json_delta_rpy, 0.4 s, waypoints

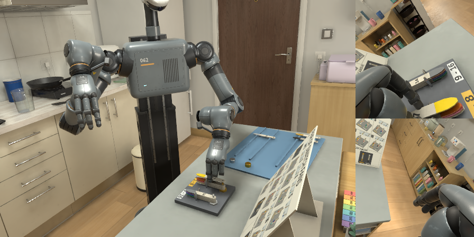R 480 -301 324, 0 1 -100, 100 0 0, 96, tips 17 -13 122, 29 106 123, 6 107 125, -18 107 121. L 553 62 62, 0 -3 -100, -84 55 -2, 3, tips 17 -32 124, 25 -59 125, 6 -44 69, -13 -41 62. Base. Camera 1334 -260 596, -91 24 -34, 28 96 -7

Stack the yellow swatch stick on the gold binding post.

{"right": {"position": {"x": 0.1, "y": 0.0, "z": 0.0}, "thumb": {"thumb_x": -0.1, "thumb_y": 0.1, "thumb_z": 0.0}}, "left": {"position": {"x": 0.4, "y": -0.3, "z": -6.5}, "rotation": {"roll": -0.2, "pitch": 0.0, "yaw": -0.2}, "grip": 0.00, "thumb": {"thumb_x": 1.4, "thumb_y": -7.2, "thumb_z": -1.8}, "index": {"index_x": -1.0, "index_y": 6.9, "index_z": -2.2}, "middle": {"middle_x": 0.0, "middle_y": 0.0, "middle_z": 0.7}, "ring": {"ring_x": 0.1, "ring_y": 0.0, "ring_z": -0.1}}, "base": {"forward": 0.0, "left": 0.2, "turn_left": 0.0}}
